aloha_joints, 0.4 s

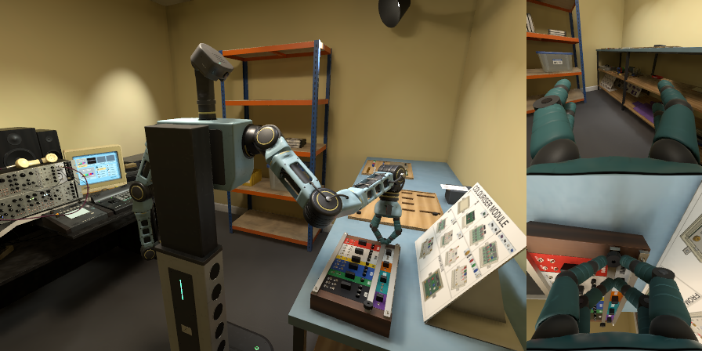R joints -34 42 55 100 44 -115 52, 170 -612 931, -26 -2 -97, 8 -100 0, 15, tips 18 -16 131, 19 15 131, -19 5 131, -19 -7 130. L joints -9 34 -80 38 48 96 88, 205 260 733, 83 -54 10, -55 -83 4, 112, tips 19 66 131, 19 -66 131, -19 -66 131, -19 66 131. Torso joints 766. Base. Camera -730 -601 1401, 86 42 -28, 44 -90 -2
[-0.153, 0.600, -1.389, 0.658, 0.836, 1.677, 1.544, 1.00, 0.019, 0.066, 0.131, 0.019, -0.066, 0.131, -0.019, -0.066, 0.131, -0.019, 0.066, 0.131, -0.598, 0.738, 0.956, 1.737, 0.766, -2.012, 0.915, 0.13, 0.018, -0.016, 0.131, 0.019, 0.015, 0.131, -0.019, 0.005, 0.131, -0.019, -0.007, 0.130, 0.766, 0.000, 0.000, 0.000]

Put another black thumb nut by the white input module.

[-0.153, 0.602, -1.389, 0.661, 0.836, 1.675, 1.543, 1.00, 0.019, 0.066, 0.131, 0.019, -0.066, 0.131, -0.019, -0.066, 0.131, -0.019, 0.066, 0.131, -0.643, 0.801, 1.002, 1.592, 1.066, -1.993, 1.936, 0.00, 0.018, -0.011, 0.130, 0.019, 0.007, 0.128, -0.019, -0.002, 0.127, -0.019, -0.001, 0.128, 0.766, 0.000, 0.000, 0.000]
